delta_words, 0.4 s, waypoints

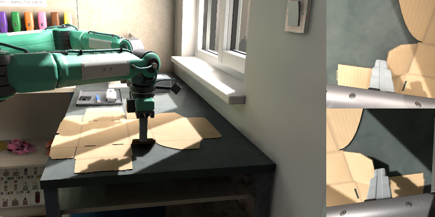R -53 340 852, 0 100 0, 17 0 -99, 0. L -117 340 1229, 1 100 1, 17 1 -98, 0. Base. Camera 394, 0 29 96, 100 -1 0

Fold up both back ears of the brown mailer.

R right 3 down 21 near 14 tipaway 1 L left 3 down 21 away 14 tipnear 1 B500500500
